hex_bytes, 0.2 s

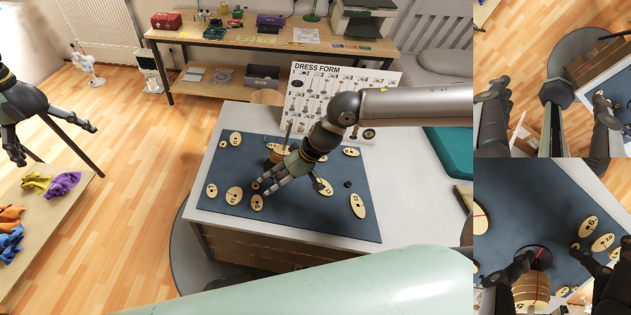R 165 577 359, -19 98 9, -88 -13 -45, 55, tips 0 -37 145, 23 102 130, 0 35 146, -23 102 130. L -426 349 323, -1 100 1, 82 0 57, 126, tips 0 76 145, 23 -74 147, 0 -74 147, -23 -74 147. Base. Camera 681, 0 79 61, 100 0 0

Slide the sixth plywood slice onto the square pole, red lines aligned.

82C9E98B093883FB1F9018008008008008077F4800800800800800800800800800800800800000800800800800800800800800800800800800800800800
